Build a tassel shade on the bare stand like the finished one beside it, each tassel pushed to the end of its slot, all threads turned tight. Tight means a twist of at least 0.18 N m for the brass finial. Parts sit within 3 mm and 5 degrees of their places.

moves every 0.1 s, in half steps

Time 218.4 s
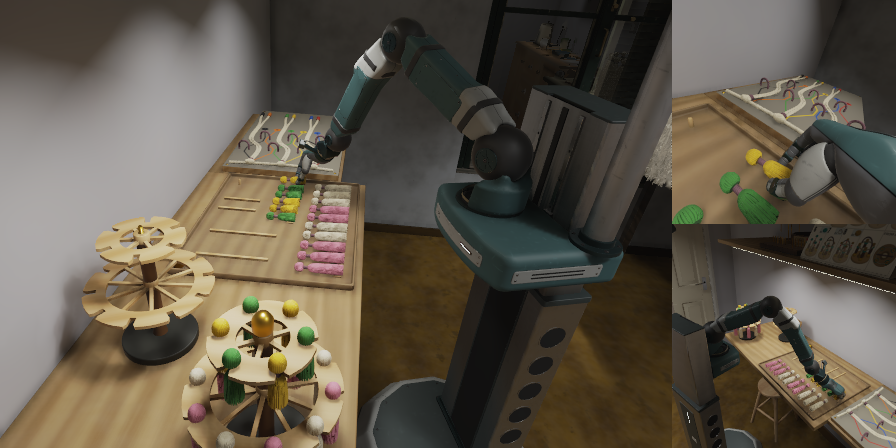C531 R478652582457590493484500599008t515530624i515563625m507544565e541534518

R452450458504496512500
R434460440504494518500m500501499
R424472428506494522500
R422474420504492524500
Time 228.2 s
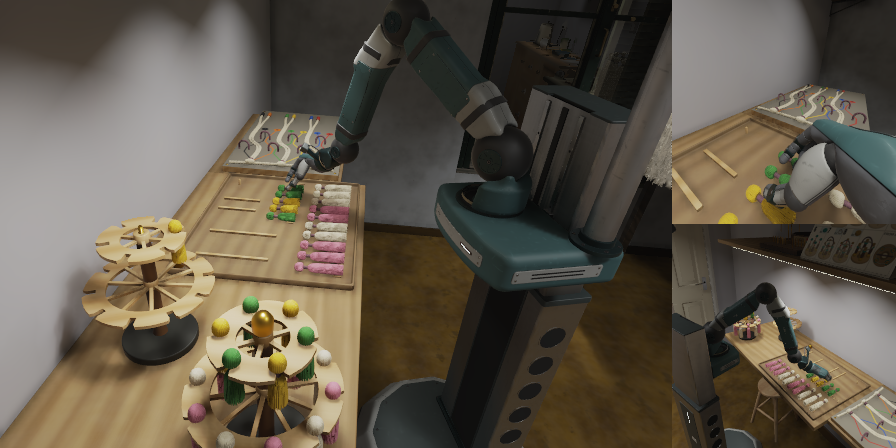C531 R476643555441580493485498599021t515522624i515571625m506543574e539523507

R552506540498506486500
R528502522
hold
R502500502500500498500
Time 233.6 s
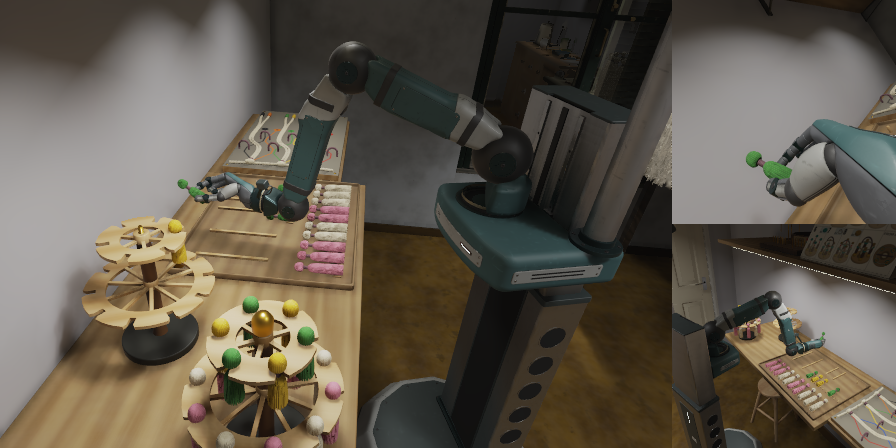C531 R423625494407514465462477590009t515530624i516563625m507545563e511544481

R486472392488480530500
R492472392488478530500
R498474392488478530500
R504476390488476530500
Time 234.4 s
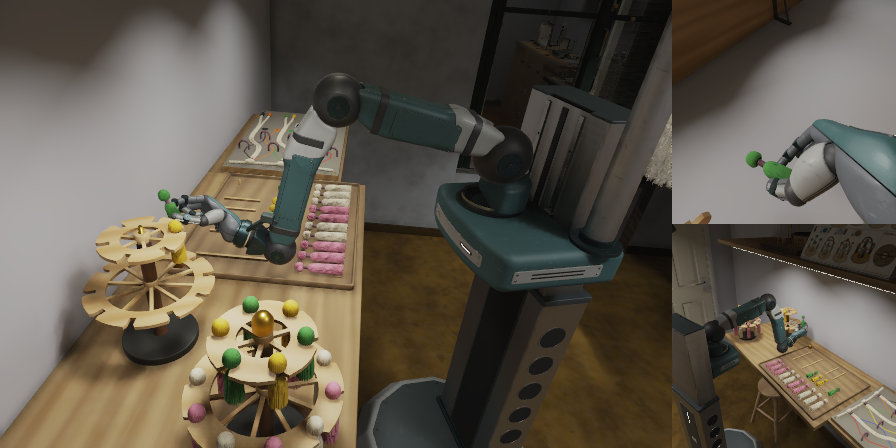C531 R425613450427469439445474579009t515530624i516563625m507545563e505555459

R516488412490480516500
R506494434496486508500t503513496i502489497
R502498462498492502500
hold
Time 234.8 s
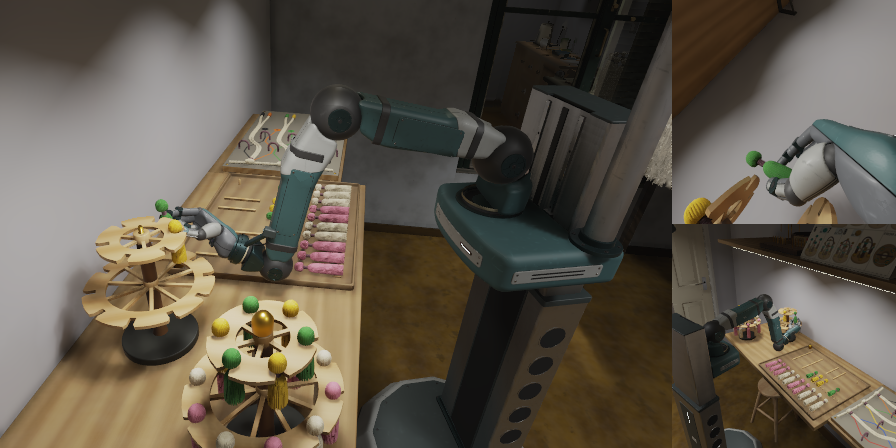C531 R428611436437461433438474574009t516530624i516563625m507545563e505557452

hold
hold
R498500494502500502500
R496502488
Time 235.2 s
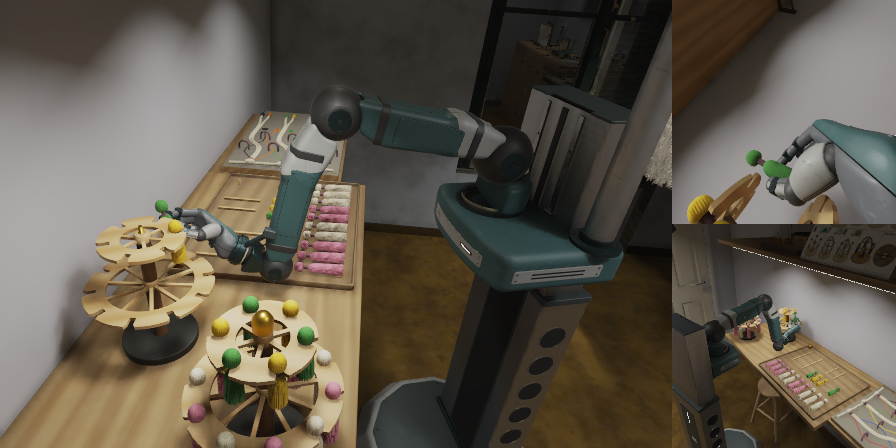C531 R428611435437461433438473574008t516531624i516564625m507545563e505558451

R496502482502498500500
R496502478502496500500
R496500476
R498500476500496500500t501511497i501487496
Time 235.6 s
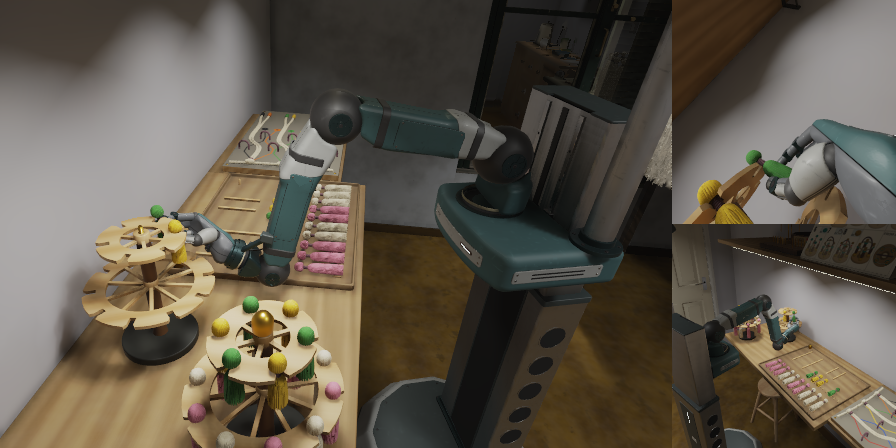C531 R427611431439461431437472572008t516531624i516564625m507545563e505559449

R498498476500496498500
R502500478500496498500
R512500484498496496500
R524500490498496492500
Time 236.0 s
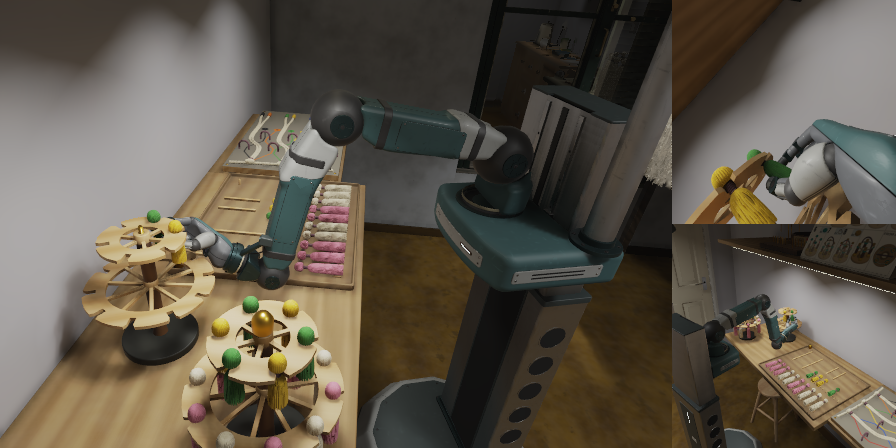C531 R428611426440462430434473570009t516531624i515563625m507545563e505558447

R528498492496494490500
R528500488496494490500
R526500484494492490500
R524500482492492490500
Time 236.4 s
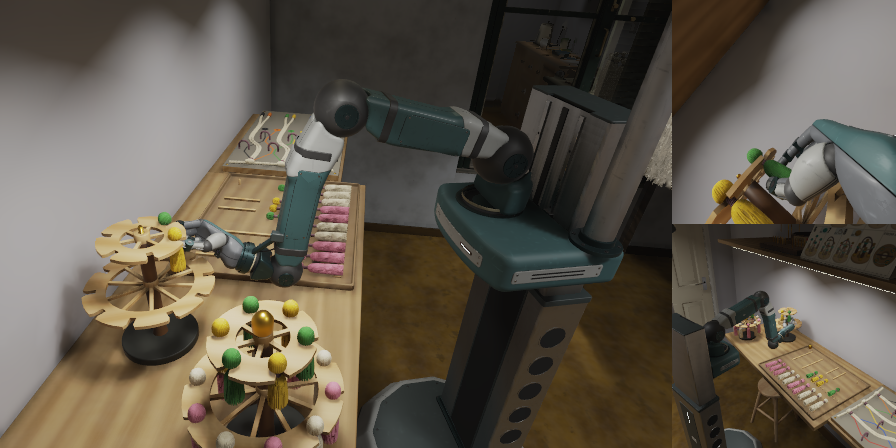C531 R433611424440464428430481568009t516531624i515563625m507545563e507553446

R522500480492492490500
R520502478492490492500
R516500480492492494500
R510500484494494496500
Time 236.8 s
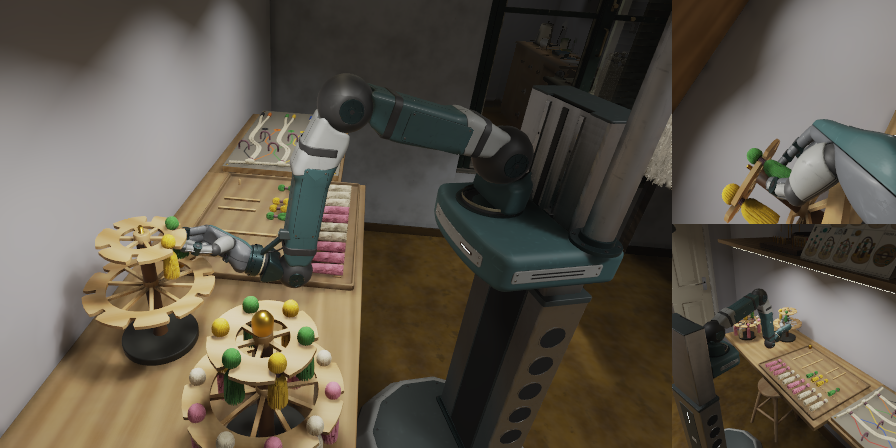C531 R437611420443463427425489565009t516531624i515563625m507545563e508550443

hold
hold
hold
Rt500506499i501493499
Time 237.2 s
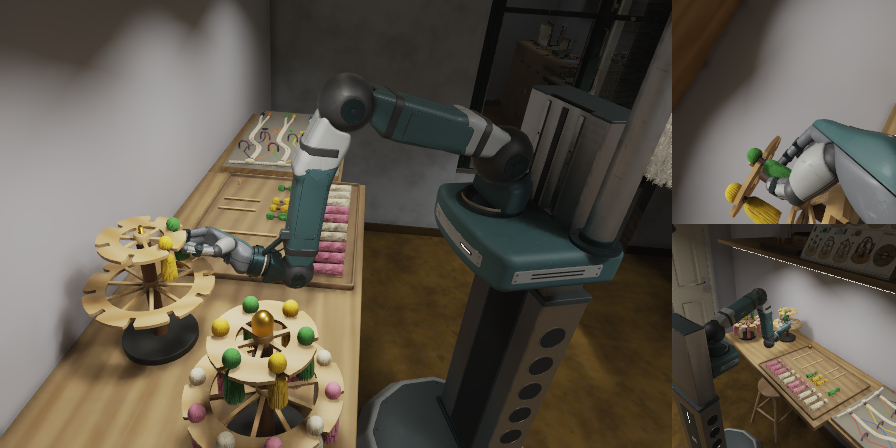C531 R438611419443463427424491564009t516530624i515563625m507545563e508550443

Rt500501500i500499500
Rt500498500i500502500
Rt500496500i500504500
Rt500494500i500506500m500500502
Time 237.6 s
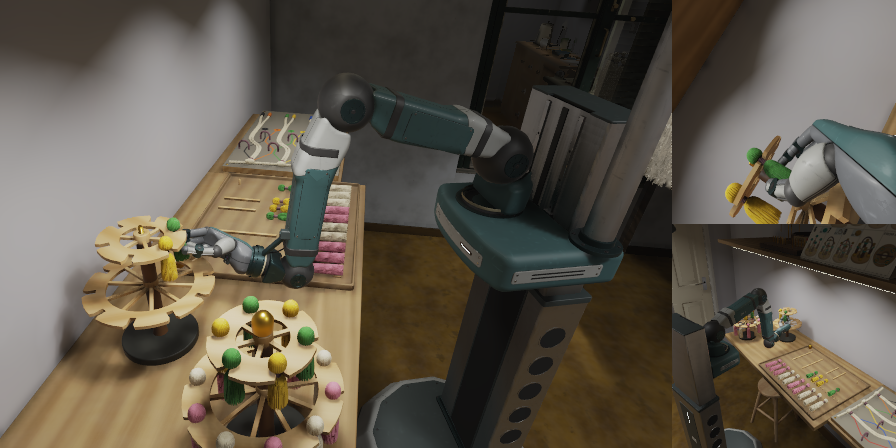C531 R438611419443463427424490564012t516528624i515566625m507545563e508550443

Rt500494500i500506500m500499507
Rt499496500m500498508
Rm500499507
Rm500500505
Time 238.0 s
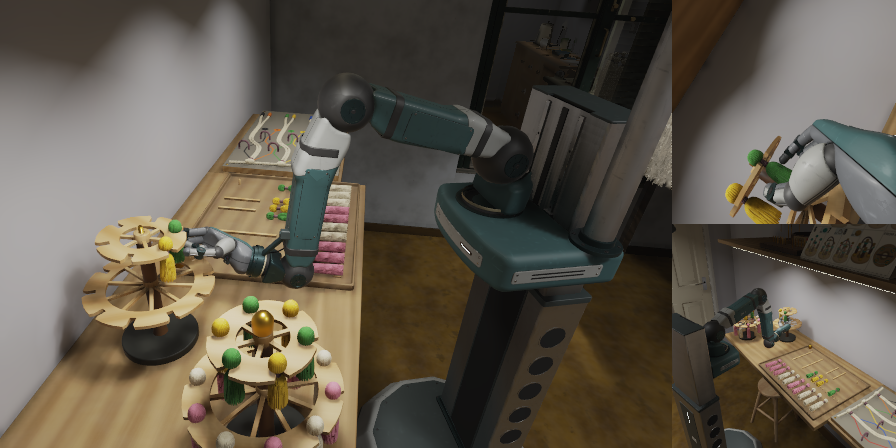C531 R438611419443463427424490564020t515523624i515572625m507543570e508550443

Rm500500502
Rm500500502
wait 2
R508504508
R514510522500504498500
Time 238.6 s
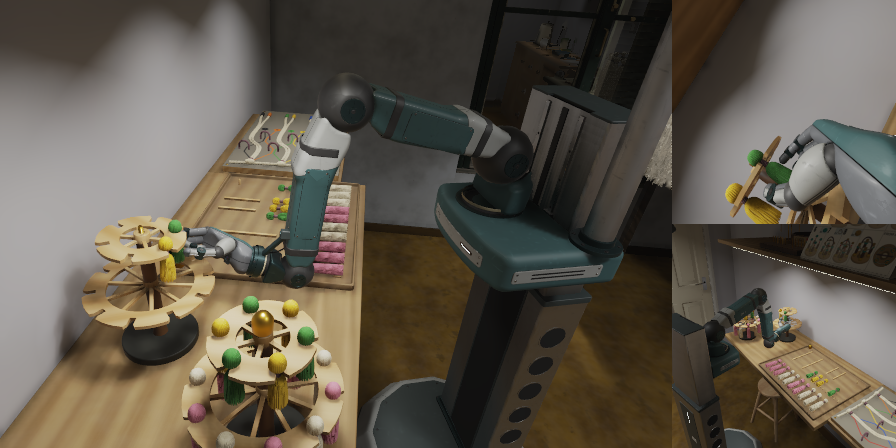C531 R439612420443463427424491564020t515522624i515572625m507543574e508550443

R518518544502508496500
R514522562506512494500
R494524578512518486500
R474522592516522480500
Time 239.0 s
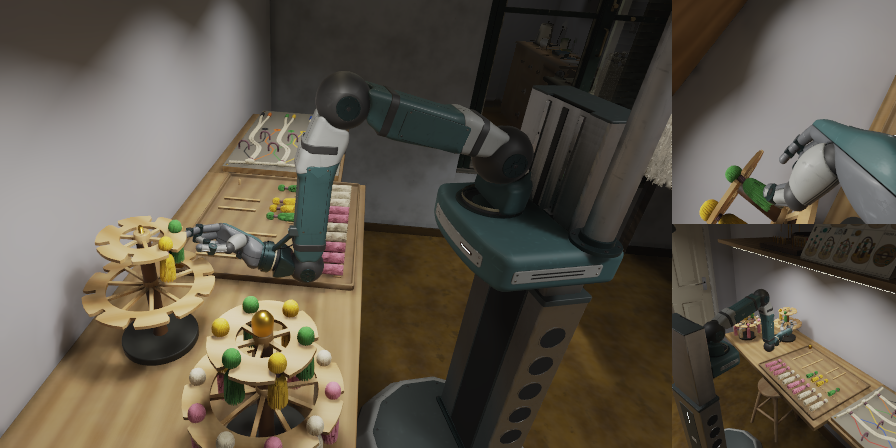C531 R440616432435470431429492570020t515522624i515572625m507543574e507550449

R466522600518524474500
R468522604518524472500
R472522606518524472500
R478522608516522472500
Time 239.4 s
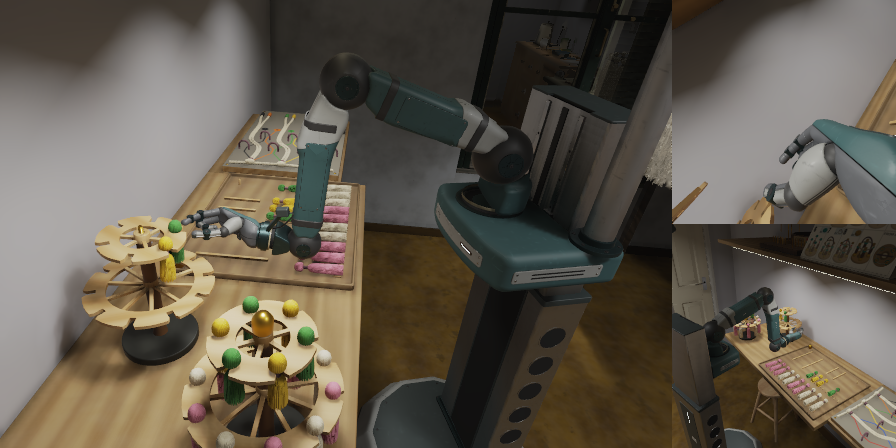C531 R433622453420491440441494580020t515522624i515572625m507543574e508544461

R486524610516522470500
R494522612516520470500
R502522612514520470500
R506524610512520470500
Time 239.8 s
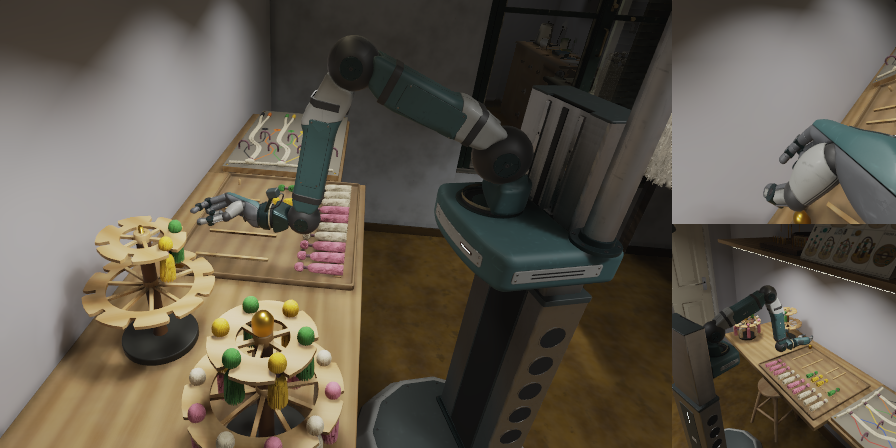C531 R431628475413515453452496588020t515522624i515572625m507543574e512539472

R514524610510518468500
R520522610510518468500
R528520608508516468500
R536522606508516468500
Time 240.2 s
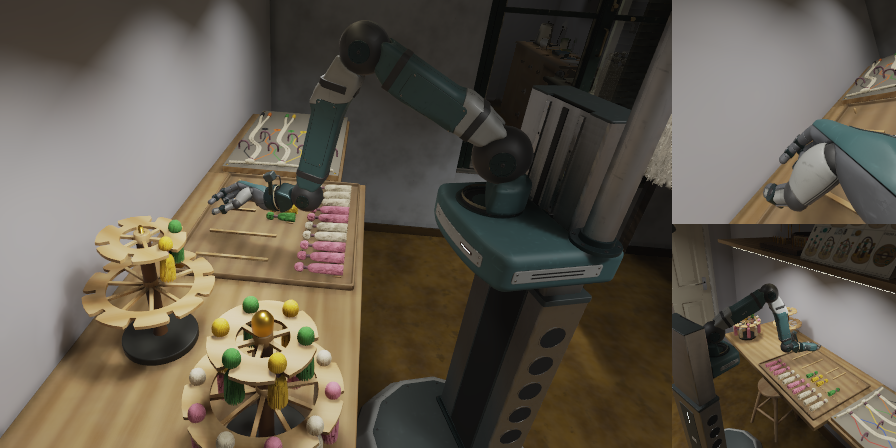C531 R434633498414537465462500593020t515522624i515572625m507543574e517533482

R542520604506514468500
R548520602504514466500
R556518598502514466500
R562518596502512466500
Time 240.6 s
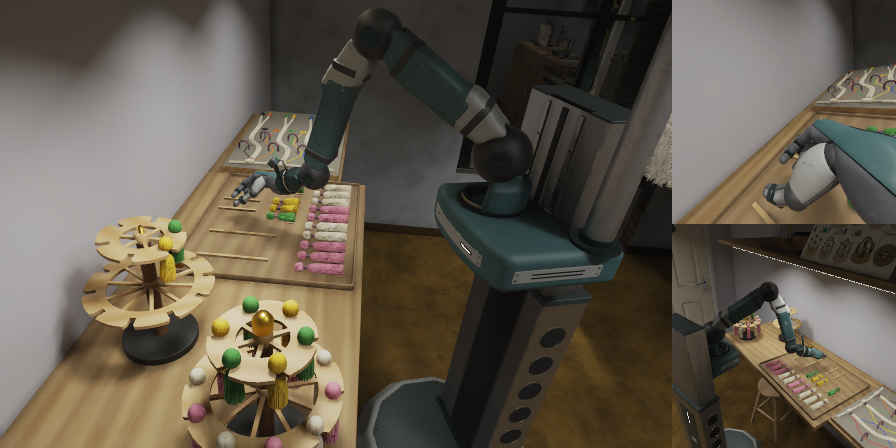C531 R444638518422557475472505596020t515522624i515572625m507543574e524528490

R568516592500512468500
R572514588498512468500
R578512582496510468500
R582510578494510468500
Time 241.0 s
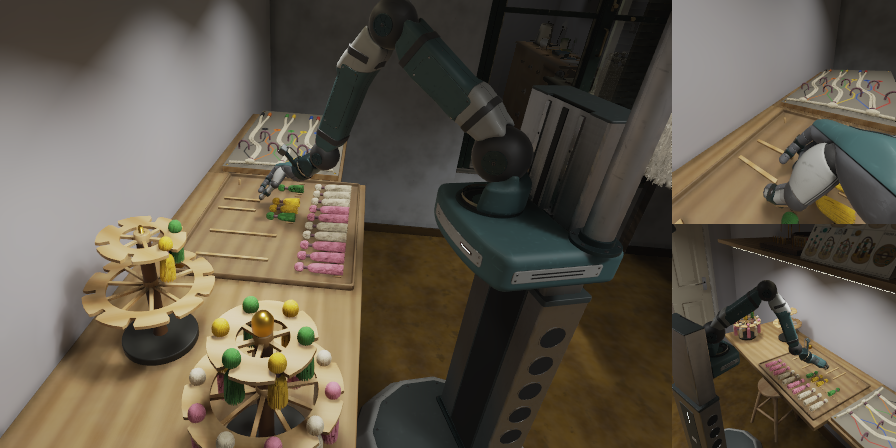C531 R459642536435573480482511598020t515522624i515572625m507543574e532523498

R588508574492508468500
R590506568492508468500
R578502552492506474500
R558500536494504482500
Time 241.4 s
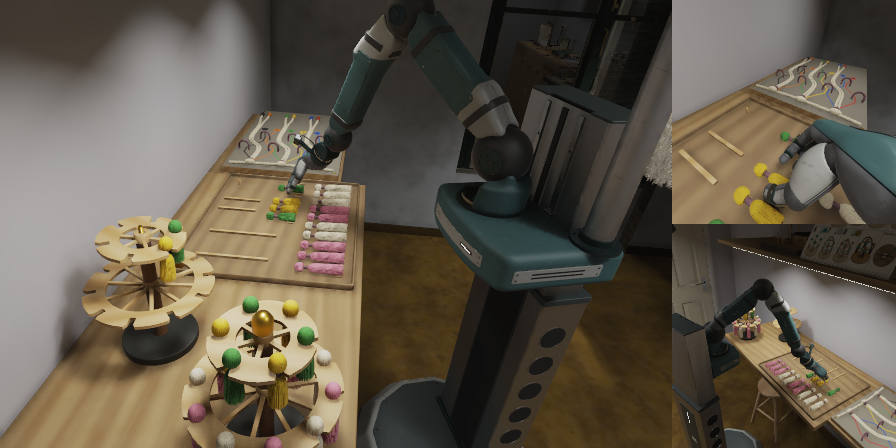C531 R477644549450584478490520598020t515522624i515572625m507543574e541519503

R532500520496502490500
hold
hold
hold
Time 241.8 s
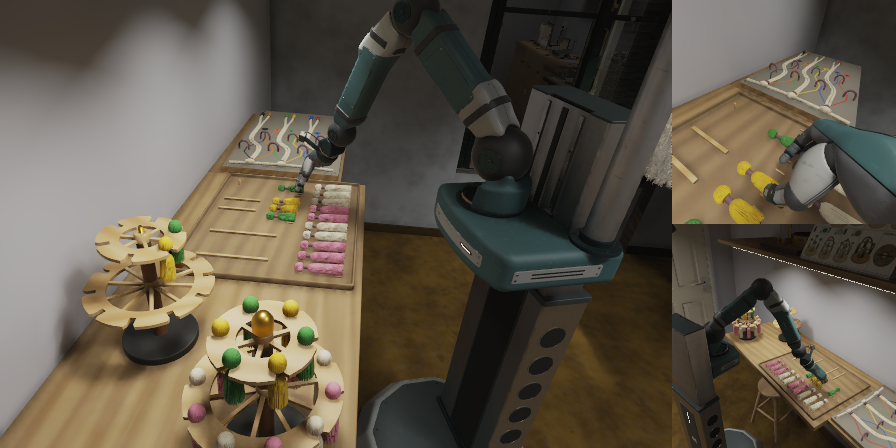C531 R481644551454586477492522597020t515522624i515572625m507543574e542518504

R496512498
R492524496
R486534492500498500500
R484538490500496500500
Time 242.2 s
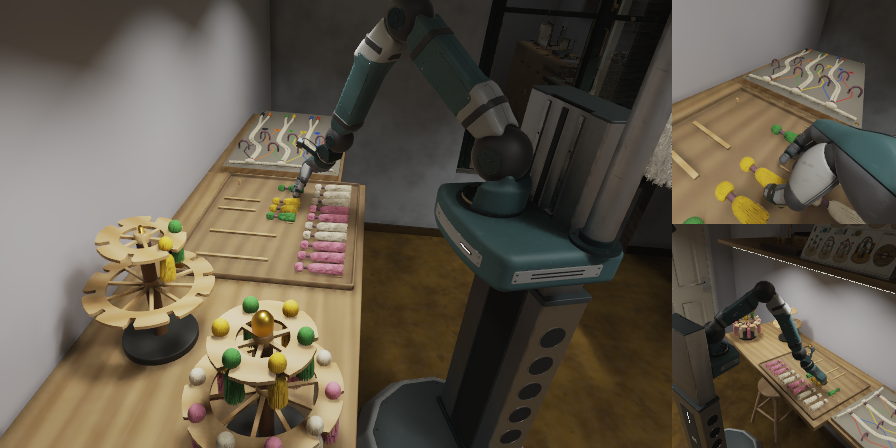C531 R479649550454586476491522597020t515522624i515572625m507543574e540521505

R484536492
R486530494500498502500
R490520494
R494512496500498500500
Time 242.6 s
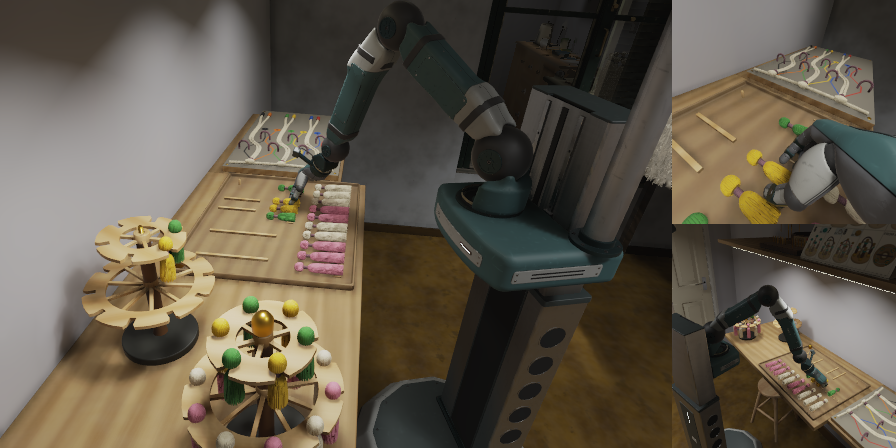C531 R476655549454585476490522597020t515522624i515572625m507543574e536526507

hold
hold
R500504498500500500500t500504500i500496500
hold
Ri500496500
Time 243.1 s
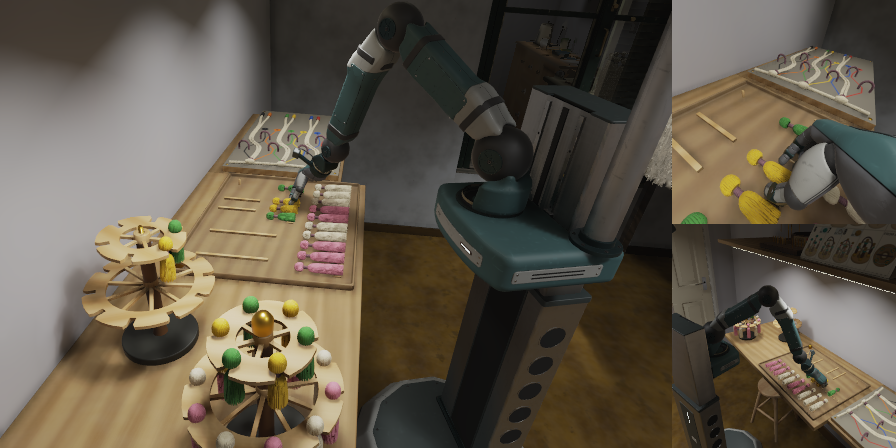C531 R476655549454586476489521597016t515525624i516569625m507543574e536527507

Rt500503500i500496500
Rt500503500i500496500
Rt500503500i500496500
Rt500503500i500496500
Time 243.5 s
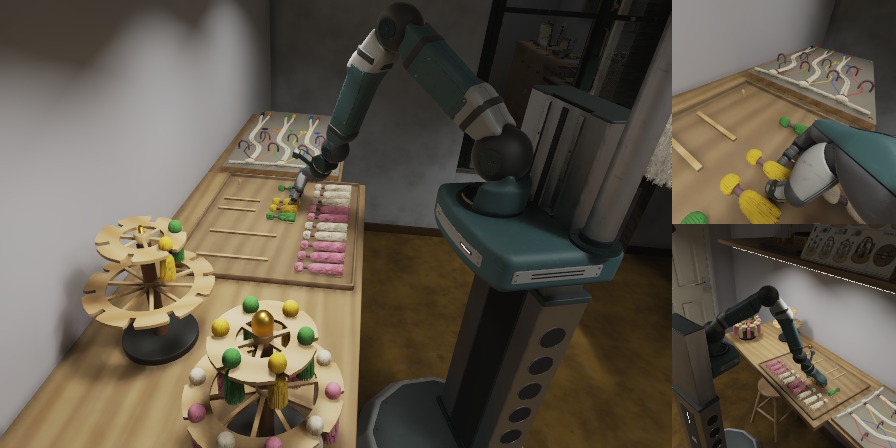C531 R476655549454586476489521597011t515528624i516565625m507543574e536527507

Rt500501500i500499500
Rt500506498i500494498m500501499
Rt501511497i501490496m500500497
Rt501510497i501490497
Rt500505499i501495499m500500497
Rt500503499i501497499m500500497
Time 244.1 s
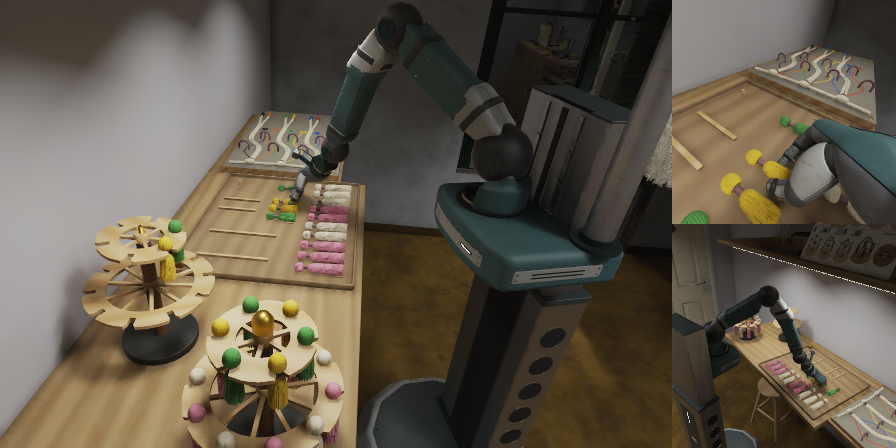C531 R476655549454586476489522597009t516529624i516563625m507543571e536527507

Rm500500497
Ri500496499m500500497
R500498500t500506499i500494499m500500497
R500488500t500508498i500492498m500500497
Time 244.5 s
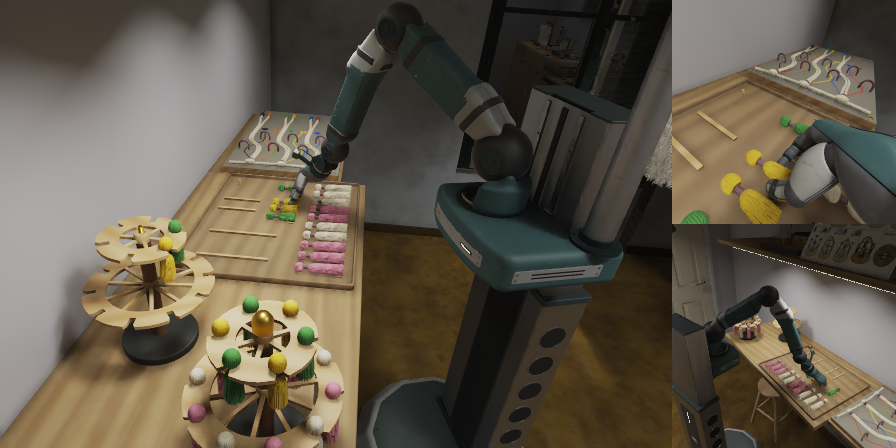C531 R476655549454586476489522597010t515528624i516563625m507543567e536527507

R496474498t500509498i501492498m500500497
R480458492504498506500t501509498i501492498m500501498
R458448482506496514500m500501498
R432454466510494522500i501491498
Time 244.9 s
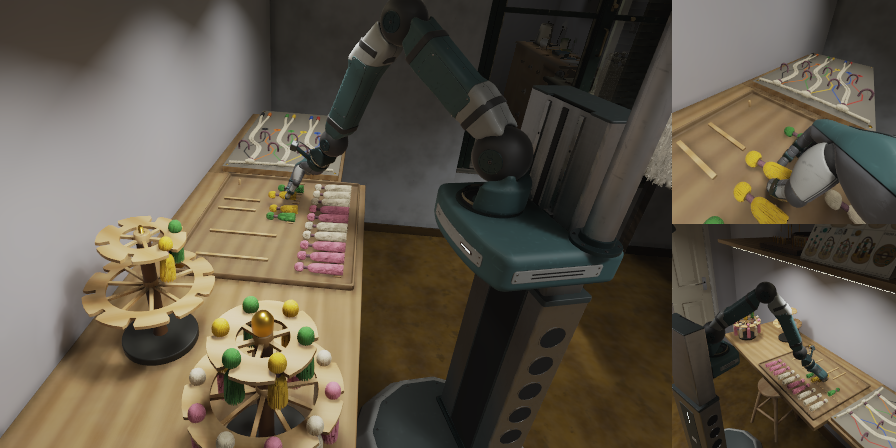C531 R472647547451584477487519597009t515529624i515563625m507544564e537523503

R414462452510492528500m500501499
R410468442510492532500t501510498i502490497
R412466438510492534500t501512497i502488496
R416464432508490534500t502514496i503486495
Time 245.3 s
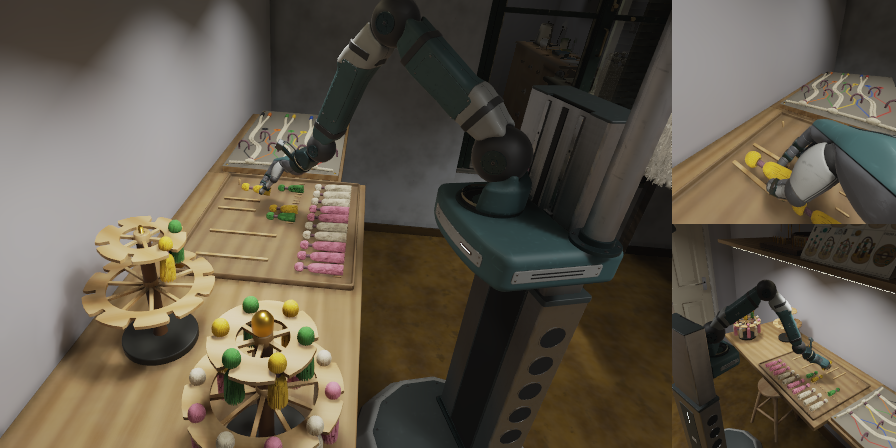C531 R454640537435574480479508597009t515529624i516563625m507545563e532523497

R420464426506490534500t502517495i502484494
R426464420504488534500t503519494i503482494
R432464416502488536500t503521493i503481493
R438464412502488536500
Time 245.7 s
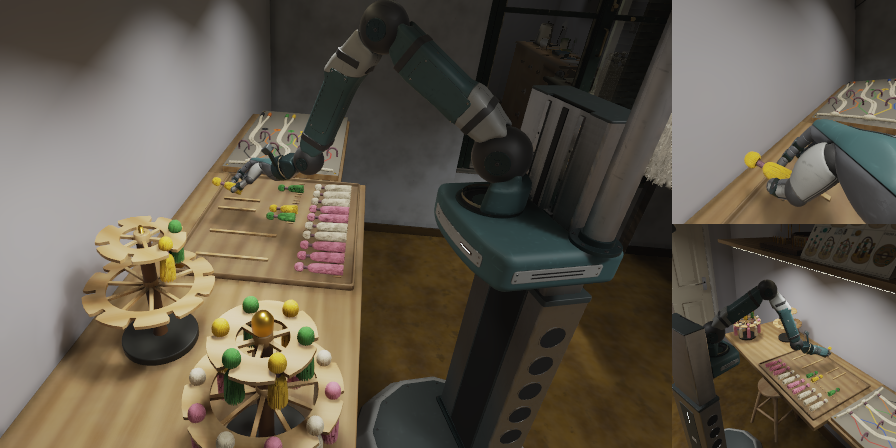C531 R438631521421557476470498595009t515530624i516562625m507545563e525526490

R444466408500486536500t503521493i503480492
R450468404498486536500
R456470400496484536500
R462472396496484536500
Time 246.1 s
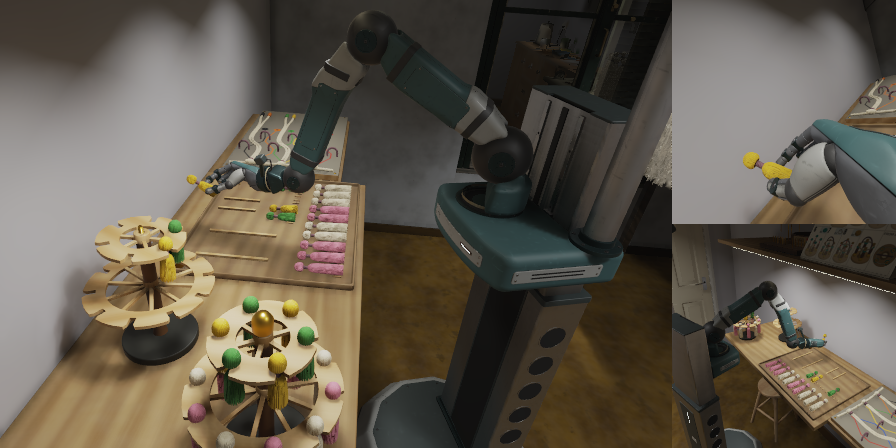C531 R427624502412535468462491592008t515530624i518562625m507545563e519530482

R468472394494482536500
R478476392492482536500
R486480390492480534500
R492480388490480534500
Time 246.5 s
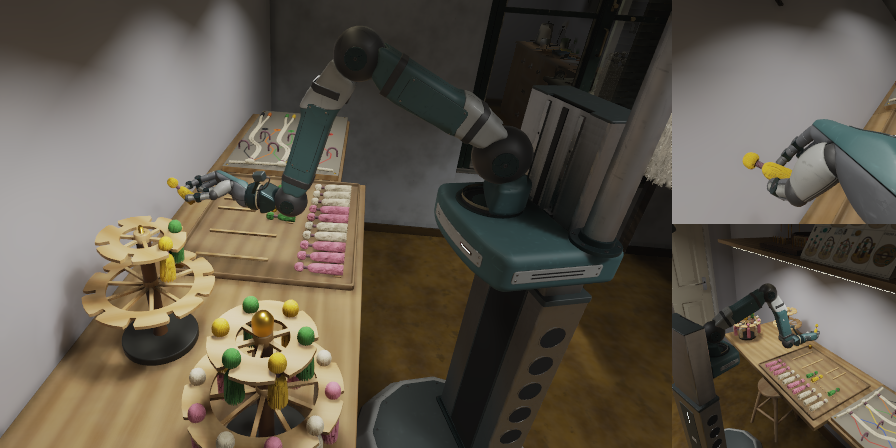C531 R422617479411512455454484587008t514530624i518562625m507545563e513536473

R500482386488478536500
R510486386488478536500
R516486388488478534500t505521493
R522486390486476532500
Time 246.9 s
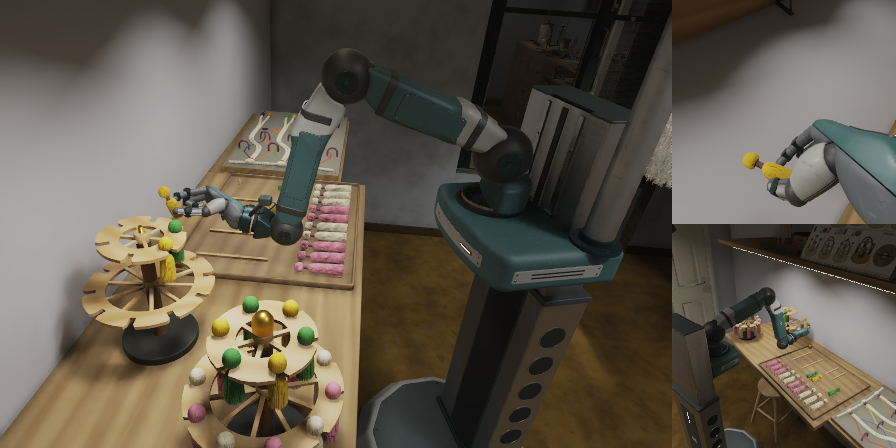C531 R424613456419486442446479581008t515530624i518562625m507545563e508545462

R524488392486476528500
R516494410490480520500
R506496432496486510500
R500498464t504515496i500486496
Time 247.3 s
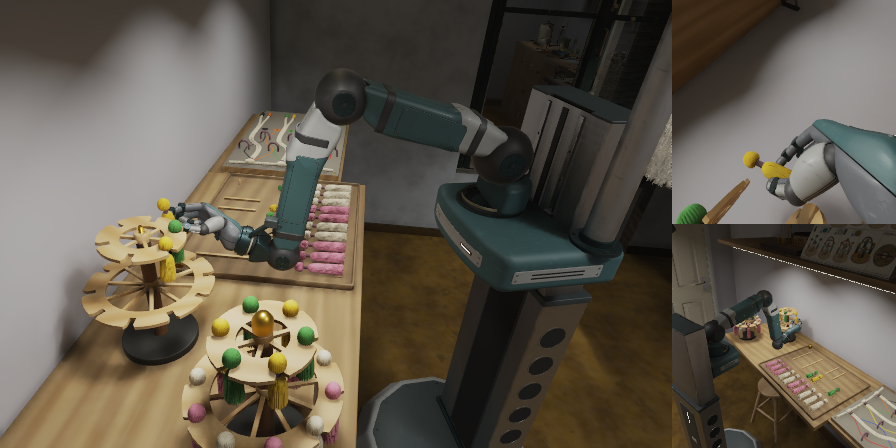C531 R428611438431471434438476575008t516530624i518562625m507545563e506551453

R500498486t503509498i499492498
hold
hold
R490502500504502508500
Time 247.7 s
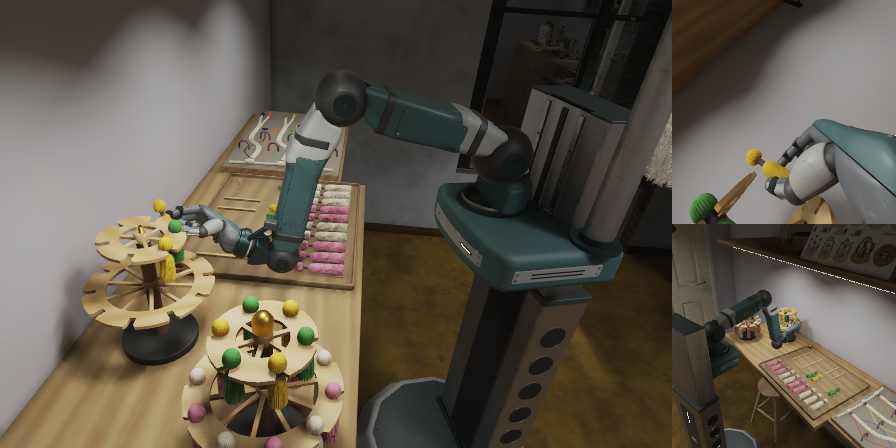C531 R428611436432471433437476574009t517530624i515563625m507545563e506551452

R482502500508504516500
R484504500506504514500
hold
hold
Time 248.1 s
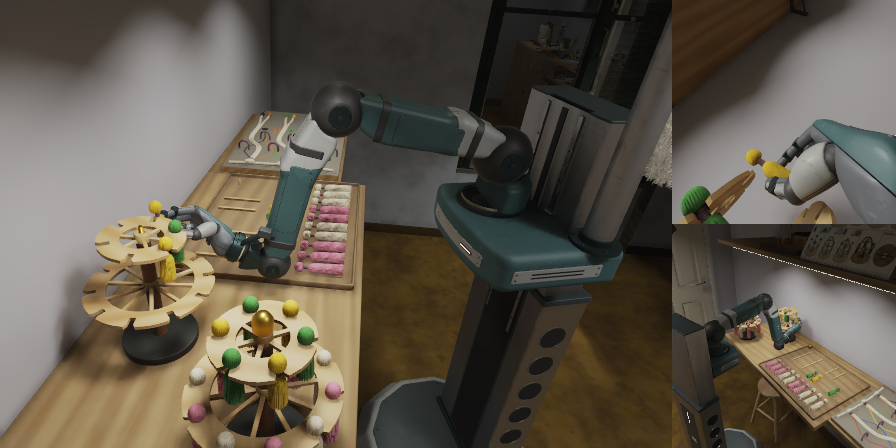C531 R425611436433468433441468574009t517530624i515563625m507545563e505556452

Rt499509497
hold
R498500494
R500498488502498502500
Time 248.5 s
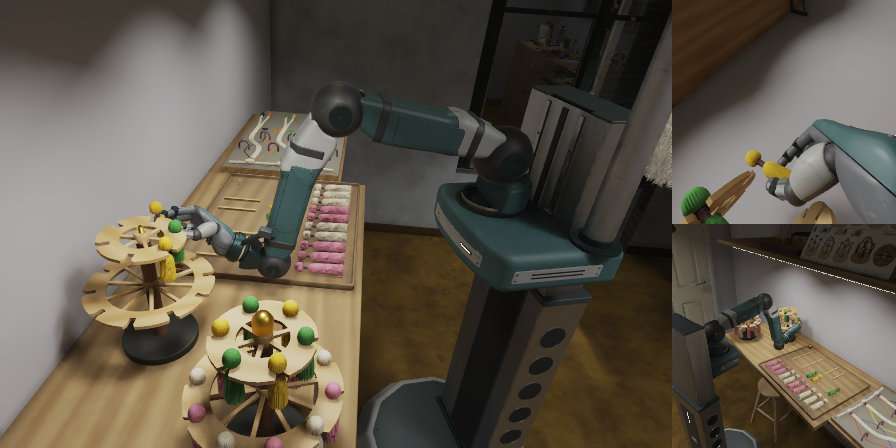C531 R425611435433468433441468574009t516530624i515563625m507545563e505556452

R500500480
R500500476502498502500
R500500474502496500500
R502500476500496498500
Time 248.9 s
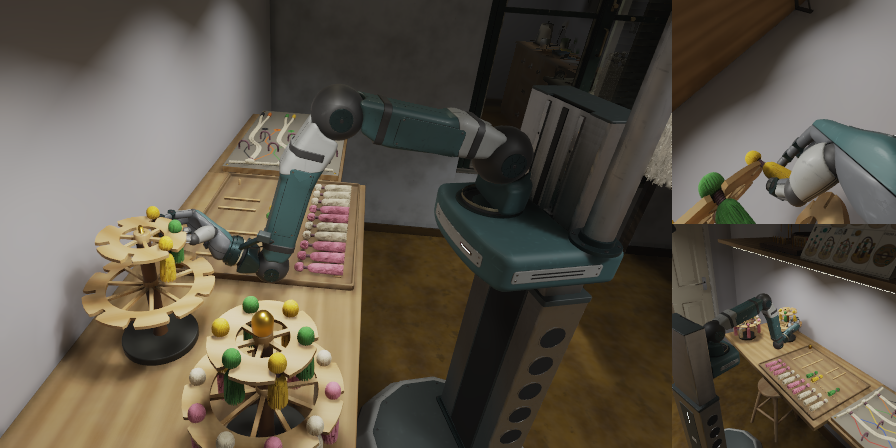C531 R425611431435468431440466573009t516530624i515563625m507545563e505557450

R504500478500496498500
R508500480500496498500
R516500484498496496500
R526500490498496492500
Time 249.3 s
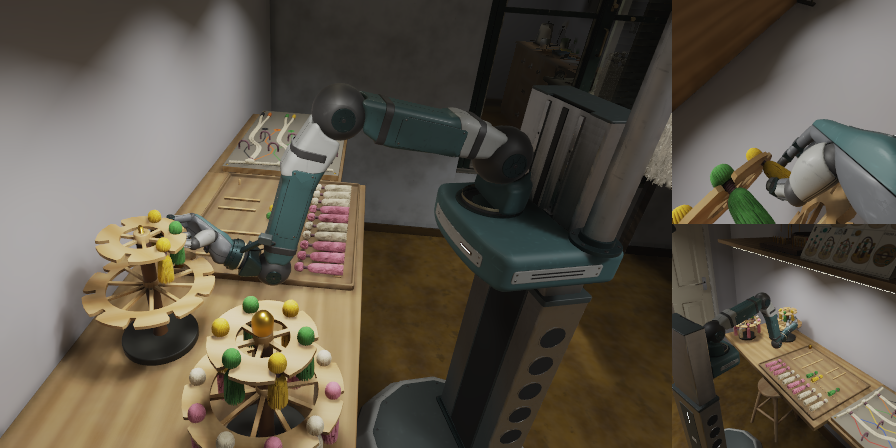C531 R427611427436469430437468571009t516530624i515563625m507545563e506555448

R530498492496494490500t501510498i502489497
R530500490496494490500t500512497i502487496
R528500484494492490500t501514496i503484495
R526500480492492490500t500512497i502486496
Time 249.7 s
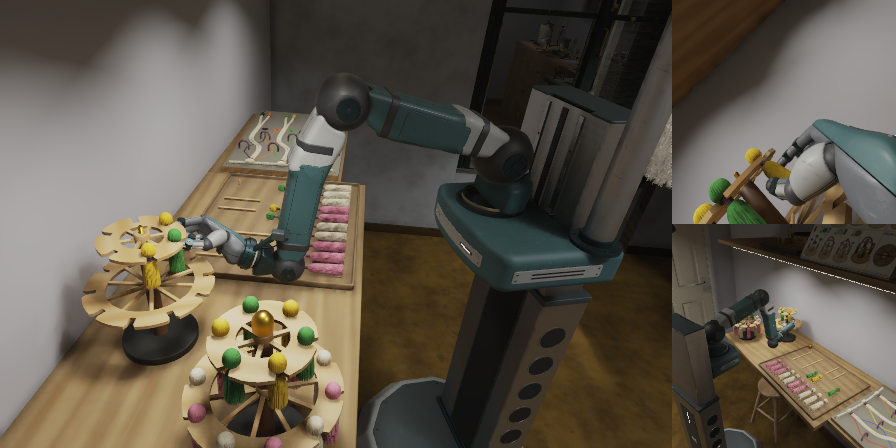C531 R433611425437472428432475569009t516530624i516563625m507545563e507550446

R522500478492490490500t500508498i501490497
R520502478492492490500t500509498
R516500480492492492500
R510500484494494496500
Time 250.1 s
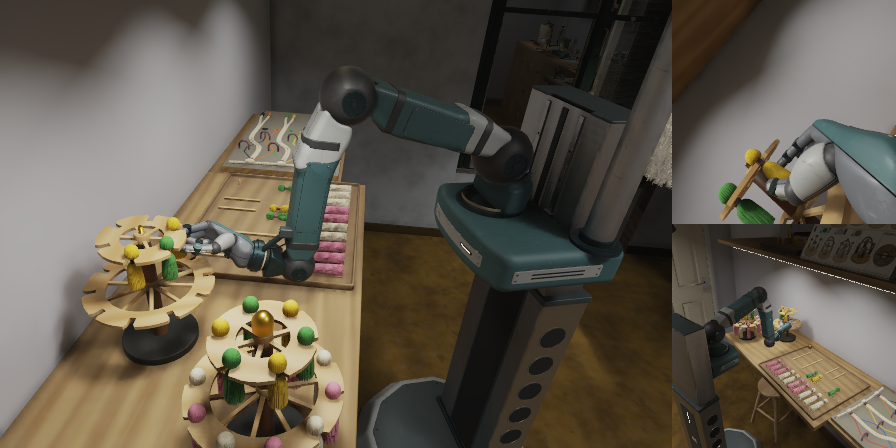C531 R438611421439471426427484566009t515529624i515562625m507545563e509547444

R506500490
hold
R500500500
hold
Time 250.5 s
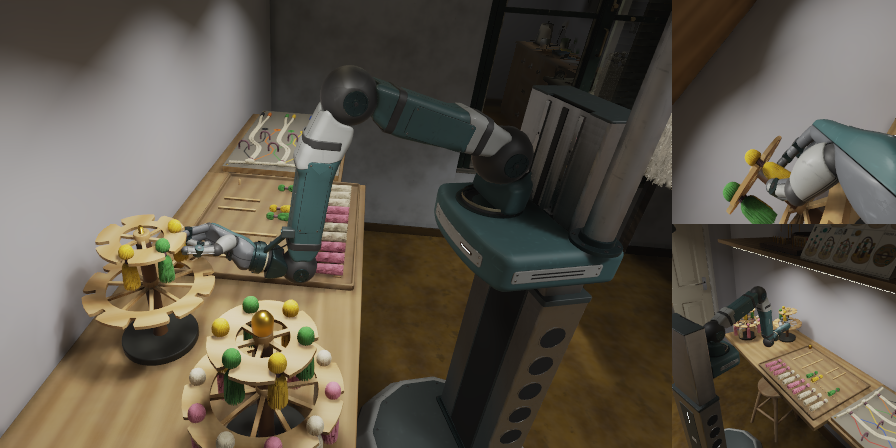C531 R438611420440471426426485566010t515529624i515562625m507545563e509547443

Rt501508498i501493498
Rt500503499i500498499
Rt500499500i500501500
Rt500497500i500503500
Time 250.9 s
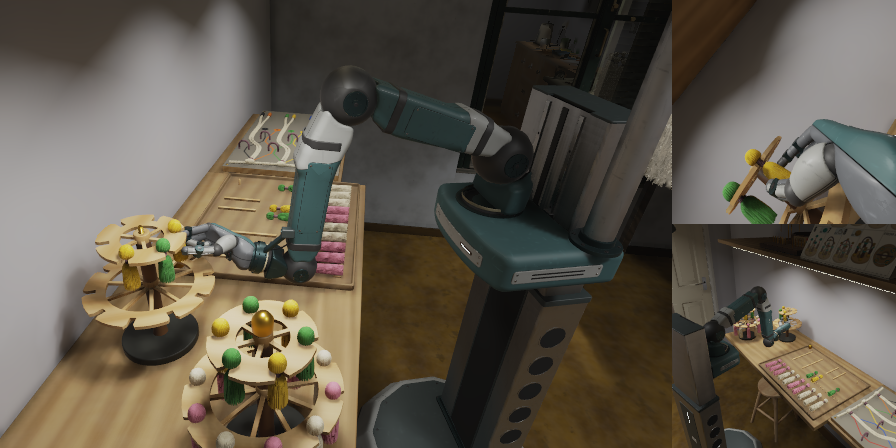C531 R438611420440471426426485566011t515528624i515563625m507545563e509547443

Rt500495500i500505500
Rt500493500i500508500m500498503
Rt500496500i500506500m500499506
hold
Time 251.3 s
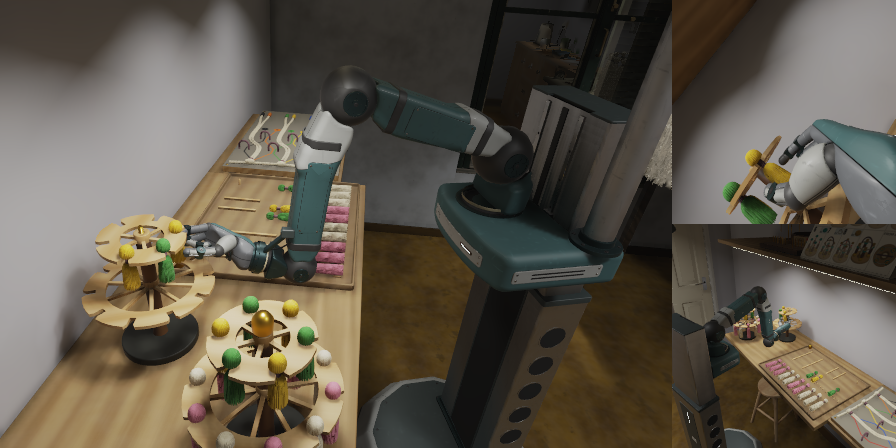C531 R438611420440471426426485566020t515522624i515571625m507544566e509547443

Rm499500506
Rm499500506
hold
hold
